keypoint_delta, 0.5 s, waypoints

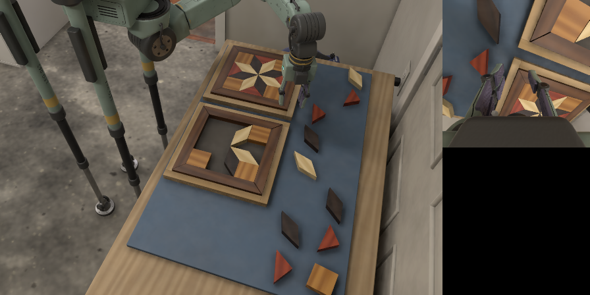R 207 794 791, -1 100 0, -100 -1 -3, 47. Base. Camera 878, 0 79 61, 100 0 0

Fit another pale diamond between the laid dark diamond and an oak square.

R668501612497499525508500474 B500500500
